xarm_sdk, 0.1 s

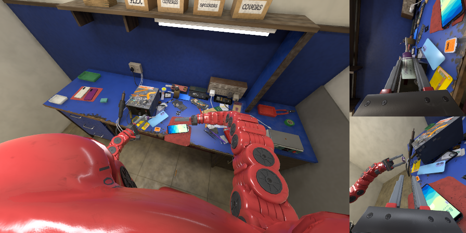R 592 130 154, -15 96 -25, 75 -6 -66, 22. L 548 351 137, 96 -25 -16, -22 -26 -94, 32. Camera 154 21 804, 57 16 -81, 28 -96 0
right.set_servo_cartesian([591.6, 130.0, 153.9, -111.0, -45.4, 23.9])
right.set_gripper_position(229)
left.set_servo_cartesian([548.2, 350.9, 137.4, -99.6, -17.5, -101.5])
left.set_gripper_position(343)

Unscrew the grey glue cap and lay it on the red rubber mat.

right.set_servo_cartesian([580.9, 164.2, 168.6, -109.1, -32.7, 21.0])
left.set_servo_cartesian([540.3, 332.9, 143.7, -78.5, -10.9, -106.2])
left.set_gripper_position(317)
